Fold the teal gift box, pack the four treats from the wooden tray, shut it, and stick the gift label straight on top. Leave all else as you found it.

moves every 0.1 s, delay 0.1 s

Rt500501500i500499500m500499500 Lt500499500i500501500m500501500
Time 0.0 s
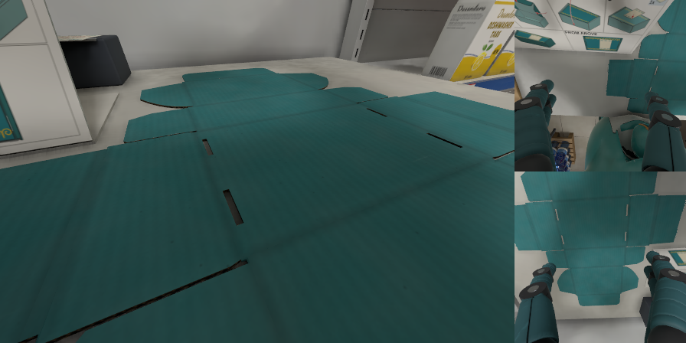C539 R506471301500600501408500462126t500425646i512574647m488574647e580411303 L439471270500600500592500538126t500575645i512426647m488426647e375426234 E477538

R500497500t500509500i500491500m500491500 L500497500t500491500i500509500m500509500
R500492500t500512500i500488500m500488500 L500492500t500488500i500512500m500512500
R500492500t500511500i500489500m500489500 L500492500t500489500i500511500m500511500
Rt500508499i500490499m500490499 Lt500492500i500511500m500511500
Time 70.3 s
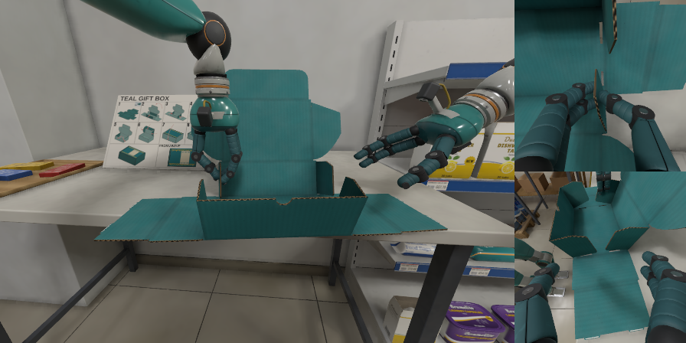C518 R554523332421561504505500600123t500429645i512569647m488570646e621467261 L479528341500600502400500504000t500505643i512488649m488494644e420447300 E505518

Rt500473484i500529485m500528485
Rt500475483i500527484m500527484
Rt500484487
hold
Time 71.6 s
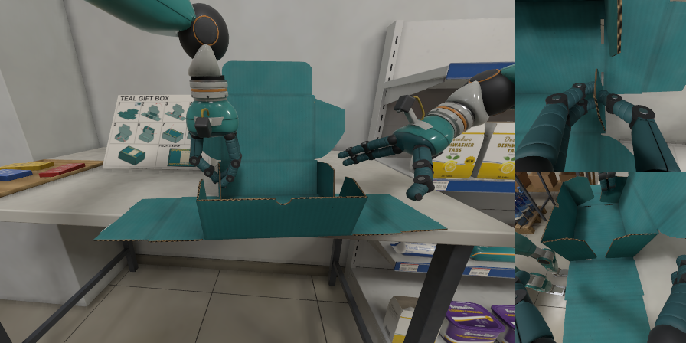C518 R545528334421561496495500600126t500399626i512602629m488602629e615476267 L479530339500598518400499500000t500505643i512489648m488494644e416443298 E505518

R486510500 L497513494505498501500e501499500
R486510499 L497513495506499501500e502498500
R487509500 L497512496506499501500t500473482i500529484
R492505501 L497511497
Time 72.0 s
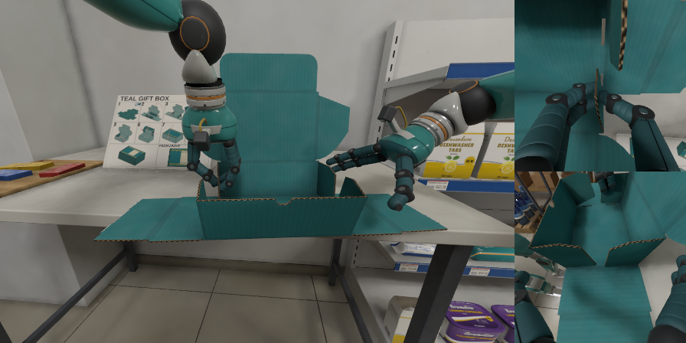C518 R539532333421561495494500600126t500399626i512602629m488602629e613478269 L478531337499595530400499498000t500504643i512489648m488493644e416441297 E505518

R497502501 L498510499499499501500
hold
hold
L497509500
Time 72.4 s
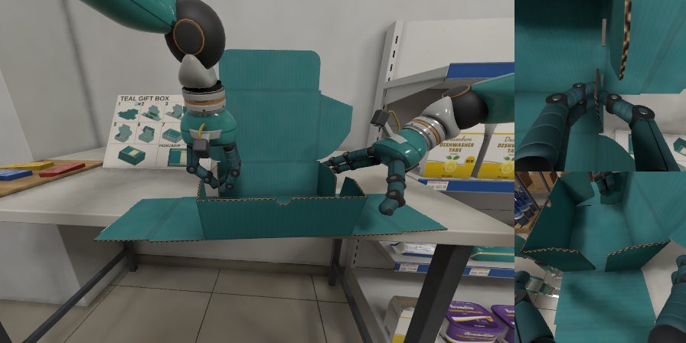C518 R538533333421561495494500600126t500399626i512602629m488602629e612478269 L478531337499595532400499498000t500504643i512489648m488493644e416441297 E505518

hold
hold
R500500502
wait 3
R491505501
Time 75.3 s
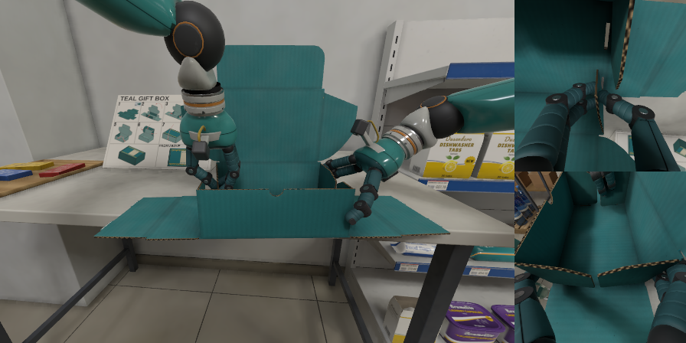C518 R530537334421561495494500600126t500410635i512584639m488578643e609481272 L478532337498595532400499497000t500505643i512489648m488493644e416442297 E505518

Rt500515508i500497502m500481507
Rm500480507
hold
R499503502t500516508i500495502m500479507
hold
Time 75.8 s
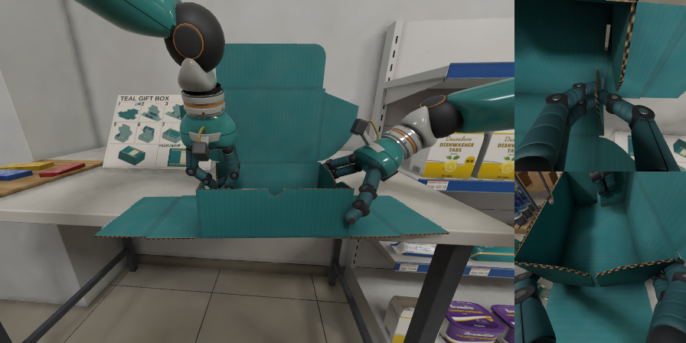C518 R530537334421561495494500600126t500410635i512583640m488577644e608481272 L478532337498595532400499497000t500505643i512489648m488494644e416442297 E505518

R499504501
R500506501i500497501m500478507
R500507501
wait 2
R499507497500502499500t500516508i500499501m500477507 L500505501498502500500
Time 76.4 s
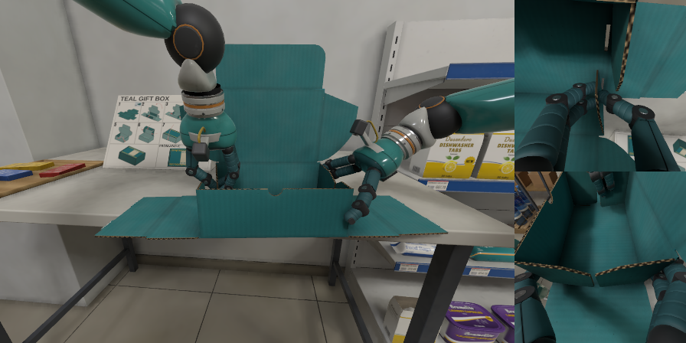C518 R530537334421561495494500600126t500410635i512581640m488577644e608482272 L478532337498595532400499497000t500505643i512489648m488494644e416442297 E505518

R499507493500505499500 L500505502498505500500
R500507490499506500500 L500505503498506501500
R500507490499506500500 L500504502498506501500
R500507493499504500500
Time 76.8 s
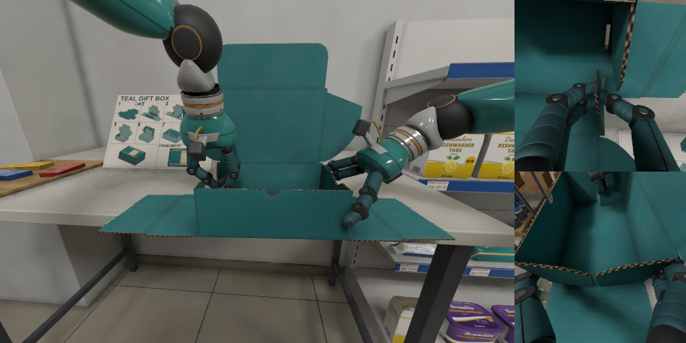C518 R529537331421561501501500600126t500410635i512582640m488577644e612480269 L478532338501595532400499505000t500505643i512489648m488494644e415442297 E505518

Rt500515507m500475507 L500505501498502500500
hold
hold
L500504500t500478487i500522490m500518492
L500503500t500492496i500508497m500507497
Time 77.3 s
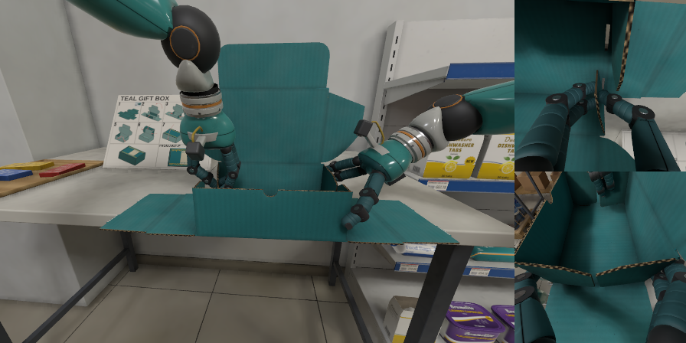C518 R529537331421561502502500600126t500410635i512583640m488577644e613480268 L478532338501595532400499506000t500505643i512489649m488494644e415442297 E505518

Rt500513507m500474508 Lt500501500i500499500m500499500
L499500500497500501500t500502500i500498500m500498500
L495485501489499501500t500503500i500497499m500497500
L490469502481499500500t500503500i500496499m500497500
L483458504484500497500t500514501i500489499m500486501
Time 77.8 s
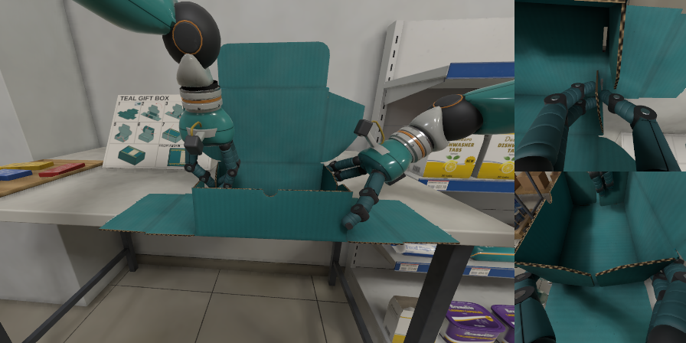C518 R529537331421561502502500600126t500410635i512582640m488577644e613480268 L477528338500598521400499506003t500508644i512486648m488490645e413440296 E505518

L474456508493501494500t500517502i500487499m500481501e473485484
Ri500499500m500473507 L464459513508502490500t500515501i500490499m500486501
L459464516519502488500i500495499m500494501
L469475520517501491500t500504500
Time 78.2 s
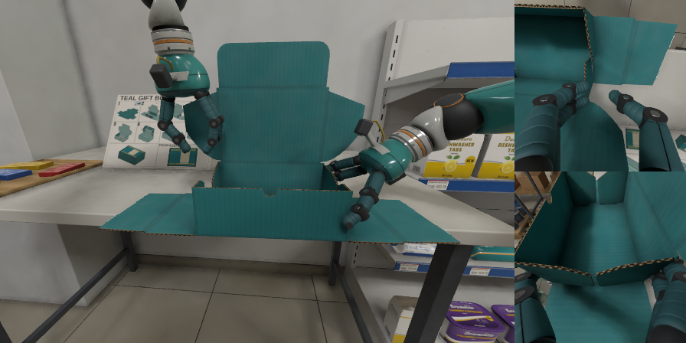C518 R529537331421561502502500600126t500409635i512582640m488577645e613480268 L464509342512597521401511508033t500525645i512474647m488473646e395435284 E505518

L486488523509501495500
R501507498 L497497520
L500500512500500499500
L495504496496501494500m500501500
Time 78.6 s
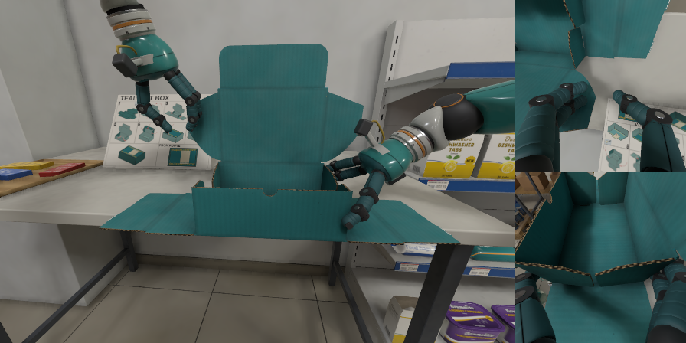C518 R529537331421561502502499600126t500409635i512582640m488576645e613480268 L458504350519593532402517511036t500527645i512474647m488473647e392436283 E505518

Rt500515508i500498501m500471508 L488508480491502488500
R501506498499500500500 L481513466486503483500
L478515458482504478500e465516470
L477516455481504476500
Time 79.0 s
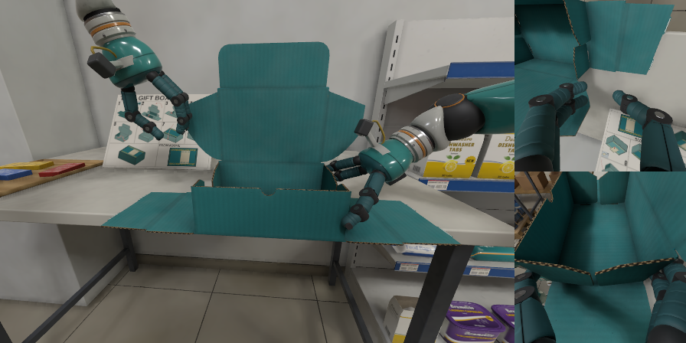C518 R529537331421561503503499600126t500409635i512581640m488576645e613480267 L453508340539591516408538510036t500527645i512474647m488474647e379442273 E505518

L479515458483504478500
L487510474489503486500
Ri500500501m500470508 L495505491
L499502498
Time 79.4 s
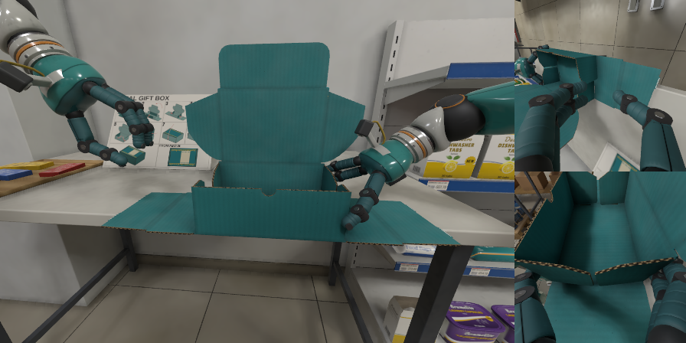C518 R530537331421561503503499600126t500409635i512581641m488576645e614480267 L446512325562579497421562504036t500527645i512474647m488474647e372448265 E505518

hold
L500501500
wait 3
L500500499
L501501498
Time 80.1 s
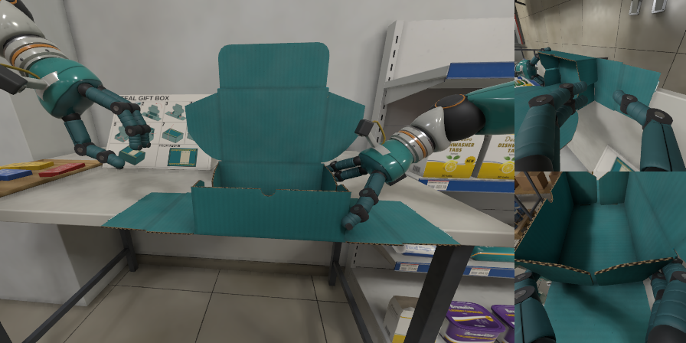C518 R529537331421561503503499600126t500409635i512582641m488576645e613480267 L446513325562579496421562504036t500527645i512474647m488474647e372448265 E505518

hold
hold
Rt500514507i500499500m500469507
hold
L492508500500500499500
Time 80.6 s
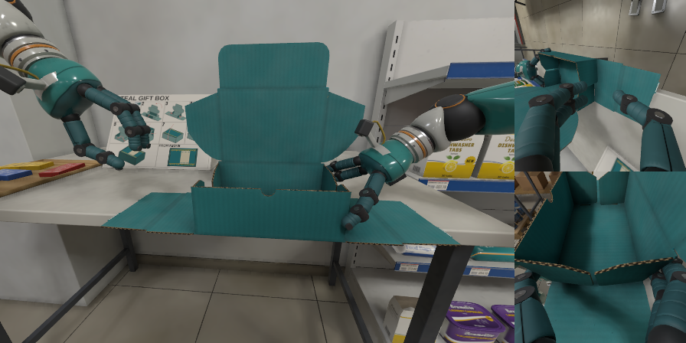C518 R529537331421561503503499600126t500409635i512582641m488576645e613480267 L446513324562579496421562504036t500527645i512474647m488474647e371448265 E505518

L474528497500501497500
L462543495500502496500
L464544496499502496500
L475539498500501497500e499513503
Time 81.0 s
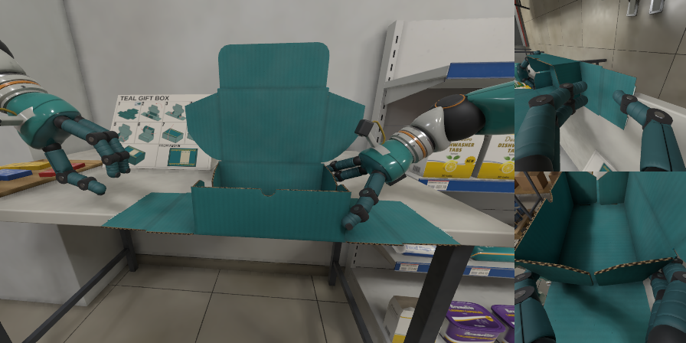C518 R530537331421561503503499600126t500409635i512581641m488575645e614480267 L433528323566575494425566505036t500527645i512473647m488474647e369453263 E505518

L489534499e502511507
L500529500500500500500
Rt500513507i500490504m500475507 L508525500
L515516501
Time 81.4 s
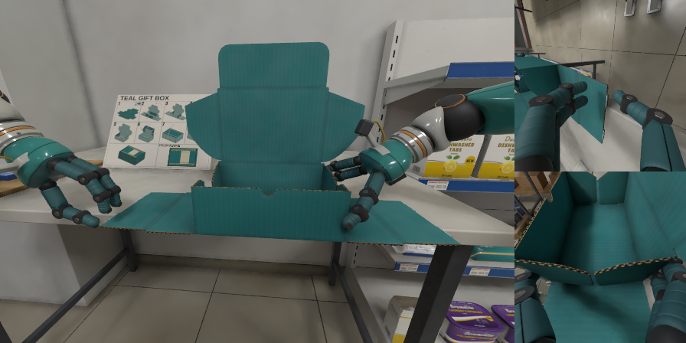C518 R529537331421561503503499600126t500409635i512580641m488575645e614480267 L431541323567574494426567506036t500527645i512473647m488474647e370458266 E505518

Ri500490504 L522508500
L522502499
L513500499
hold
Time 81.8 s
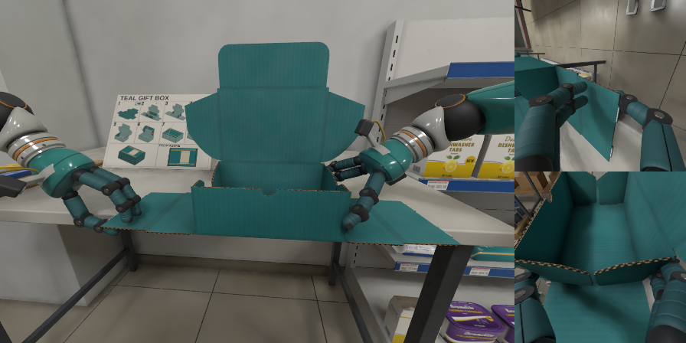C518 R529537331421561503503499600126t500408634i512577642m488575646e613480267 L439543322567574494426567506036t500527645i512473647m488474647e371460269 E505518

hold
L502483500
Ri500491504m500477506 L505466500e498481493
L510460502
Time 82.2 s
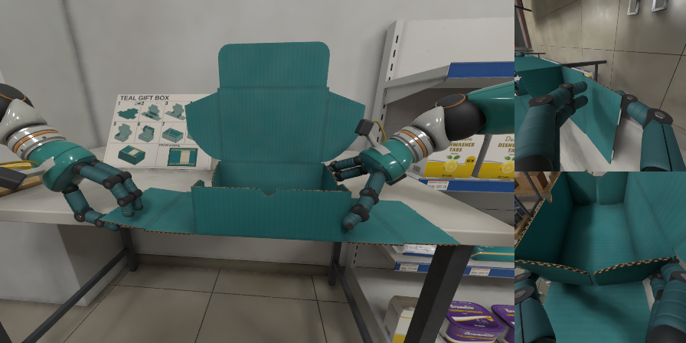C518 R530537331421561503503499600126t500408634i512577642m488575646e614480267 L440536322566574495426567506036t500527645i512473647m488474647e371456267 E505518

L513462504500500499500
Ri500490504m500478506 L515464505t500499501
L517464506500500498500
Ri500489505m500479506 L521467508499500497500t500498500
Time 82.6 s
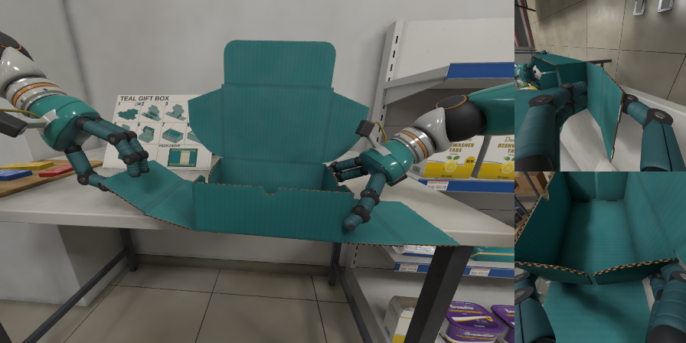C518 R530537331421561504503499600126t500407633i512577642m488575646e614480267 L446520324568574495427568506038t500529646i512473647m488474647e371451266 E505518

L525470509499500496500
Ri500487505m500480506 L528474510500500495500t500497499e509494513
Rt500521511i500482507m500476506 L530477509500500494500
L533479509500500493500
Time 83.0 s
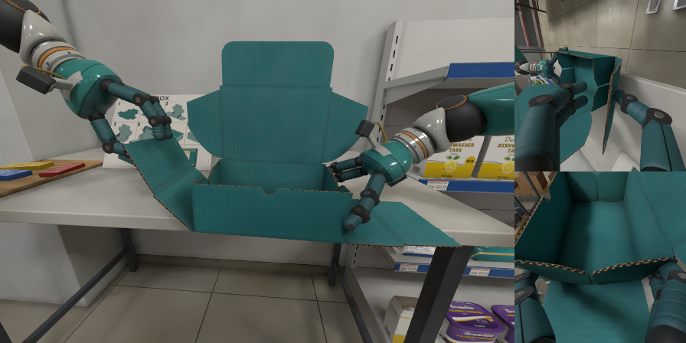C518 R530537331421561504503499600126t500407634i512575644m488573646e614480267 L458507328572569494431573505036t500528646i512473647m488474647e375449271 E505518

L532483508499500492500t500498499
L519491505499500495500
L507497502500500498500
Rm500478505
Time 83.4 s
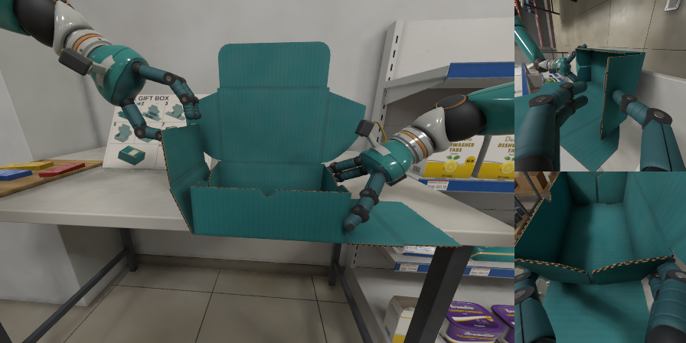C518 R530537331421561503503499600126t500407634i512575644m488573646e614480267 L467502330577563494437577505035t500527645i512473647m488474647e378450275 E505518

hold
L503500500500500499500
L517498500501500495500t500499500e501511504
Rm500480505 L531497500503500491500e503521509
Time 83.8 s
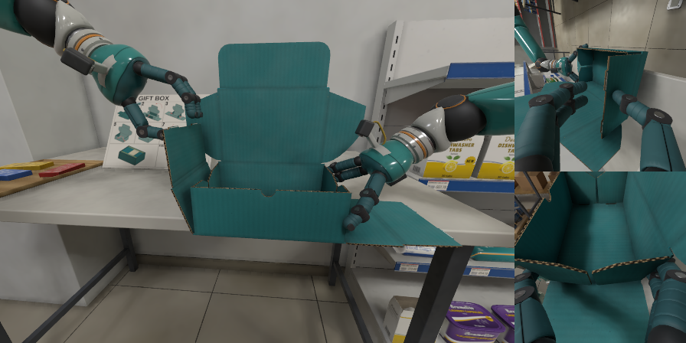C518 R530537331421561503503499600126t500407634i512575644m488572646e613480267 L470502330579561494440580505035t500527645i512473647m488474647e378452276 E505518

L533501499506501489500e502521507
L527505497508501490500e500522504
L520508497505500492500e500523503
L513513498501500494500e501524504
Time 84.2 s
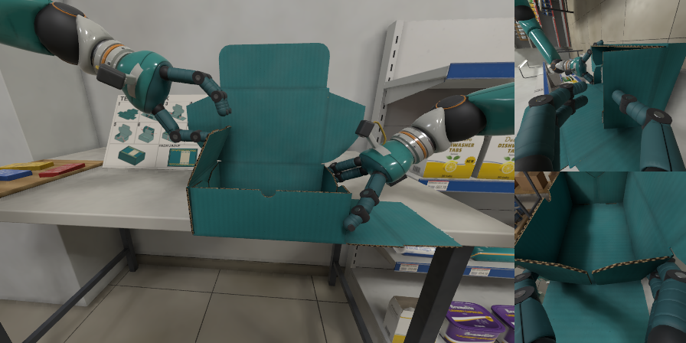C518 R530537331421561503503499600126t500407634i512575644m488573646e614480267 L482503329587549498451586512035t500526645i512473647m488474647e379461278 E505518

Re499499502 L501512500t500500501e498520499
L488513501t500501501e494517494
L482513502500500501500e493513492
L483514502500500503500t500504501
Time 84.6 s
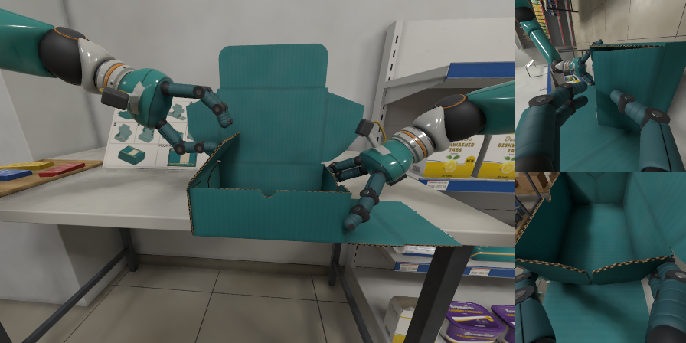C518 R530537331421561503503499600126t500407634i512575644m488573646e613479268 L479508329588547498453588513033t500524645i512473647m488474647e377468276 E505518

L486513501501499509500t500504501
L489511501501498515500t500505501
L493511501501498518500t500501500i500501500
Rt500521511m500481505 L498514501501498518500
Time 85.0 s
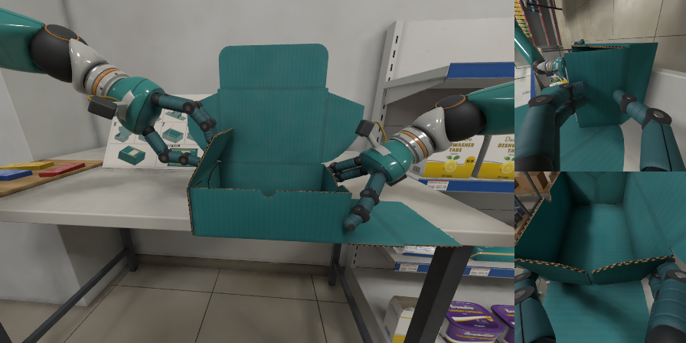C518 R530537331421561503503499600126t500407634i512575644m488573646e613479268 L474514330577563500437577513037t500528646i512473647m488474647e377464276 E505518

L504516500501498516500
L507516500501499514500
L508517499501499513500e515491514
L508517499501499514500i500503500e519489516
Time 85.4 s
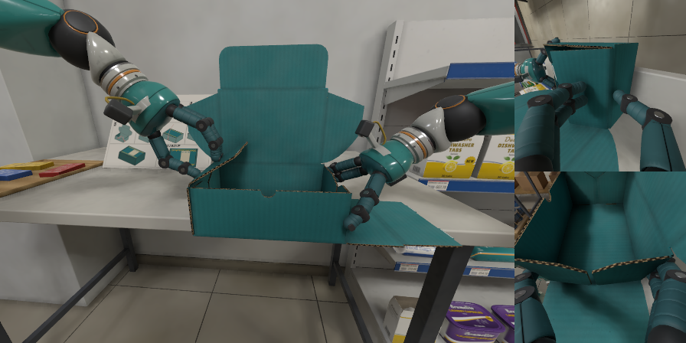C518 R530537331421561503503499600126t500407634i512575644m488573646e613479268 L476520330562578503422561512038t500528646i512471647m488474647e382459281 E505518

L507514500501498517500i500504500
Ri500482506m500482505 L506511500501498518500i500504500
L505509500501498518500i500504500
L504508500501498519500
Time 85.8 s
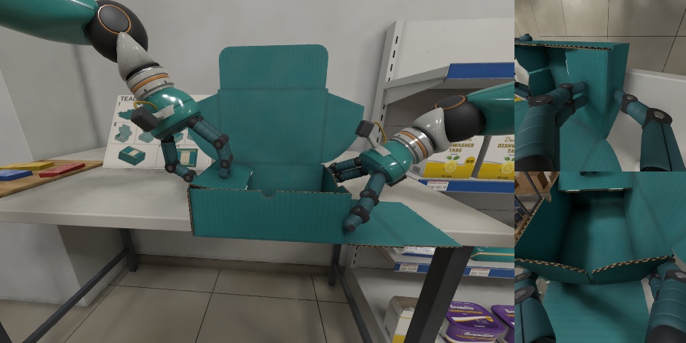C518 R530537331421561503503499600126t500407634i512575644m488573646e613479268 L478525330540591506409540511037t500528646i512473647m488474647e392454288 E505518

L505508501502498519500t500499500
L504508501502498520500
L503508500501498520500t500498499
L503508500501498519500e538490515
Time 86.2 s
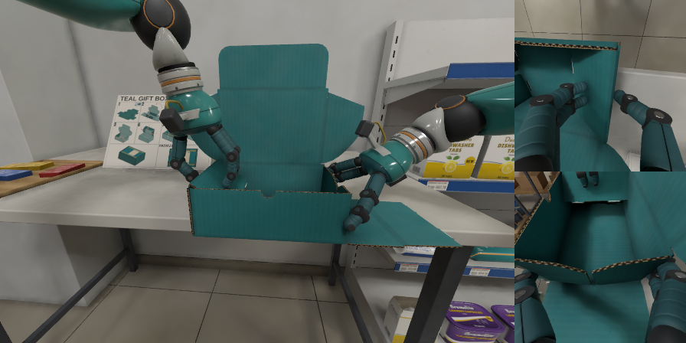C518 R530537331421561503503499600126t500406634i512575644m488573646e613479268 L479528330513599509401512509036t500528646i512474647m488474647e405450295 E505518

L503508500501498519500
L503507501501498518500
L501505500501499511500
L500503500500500504500
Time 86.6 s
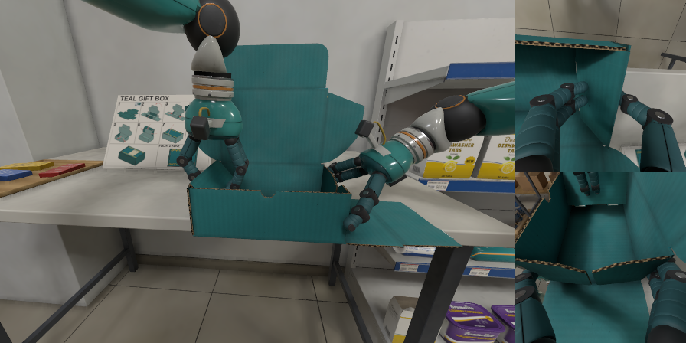C518 R530537331421561503503499600126t500406634i512575644m488573646e613479268 L479530330489599511401489506036t500528645i512475647m488474647e418448299 E505518

Rt500521511i500481506m500483504
L500502500t500498500i500501499
Lt500499500m500504500
L498504499500500501500t500501500i500501500m500505500
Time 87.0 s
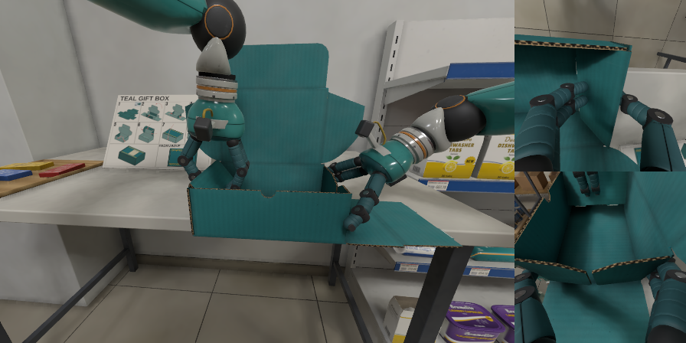C518 R530537331421561503503499600126t500406634i512575644m488572646e613479268 L479530330489599511401488506036t500528645i512474646m488475647e419448300 E505518

L496506499501500501500i500500501m500505500
L495507499501500501500t500494499i500503500m500505499
L495508499i500503499
L496508500t500494499i500504499
